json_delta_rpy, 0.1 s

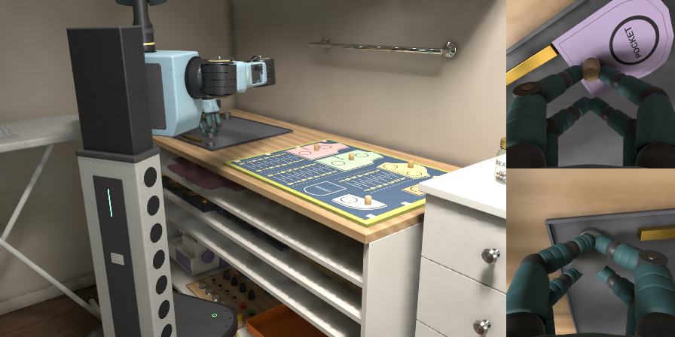R 459 53 59, 0 0 -100, 49 87 0, 0, tips 21 -3 125, 19 10 129, -19 13 130, -19 -16 131. L 587 229 54, 4 -5 -100, 81 58 0, 12, tips 19 14 130, 19 -14 131, -19 -5 128, -19 6 128. Base. Camera -1120 -945 506, 85 44 -31, 45 -89 -4

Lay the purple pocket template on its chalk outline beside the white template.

{"right": {"position": {"x": 0.4, "y": -12.9, "z": 5.4}}, "left": {"position": {"x": -5.2, "y": -10.8, "z": 6.1}, "rotation": {"roll": 0.0, "pitch": -0.1, "yaw": 2.9}, "grip": 0.00}}
